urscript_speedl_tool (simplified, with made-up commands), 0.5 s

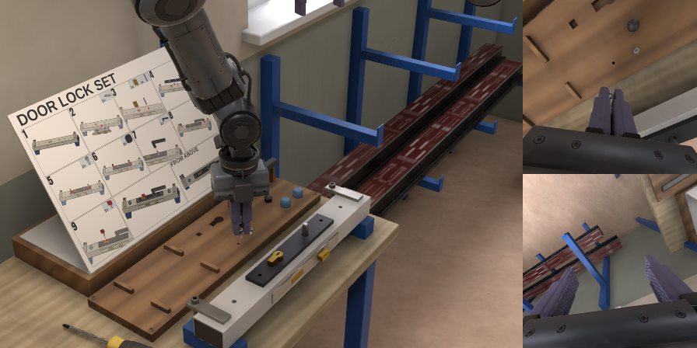R 124 494 1521, 0 100 0, -83 0 -55, 94. L -41 755 1067, 0 100 0, 98 0 20, 7. Base. Camera 1719, 0 52 86, 100 0 0

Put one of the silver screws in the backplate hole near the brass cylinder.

right: speedl(in_tool([0.000, 0.000, 0.000, 0.00, 0.00, 0.00]), a=5)
right: rq_move(0)
left: speedl(in_tool([-0.079, 0.000, -0.034, 0.00, 0.02, -1.99]), a=5)
left: rq_move(255)
set_base([0.000, 0.000, 0.000])
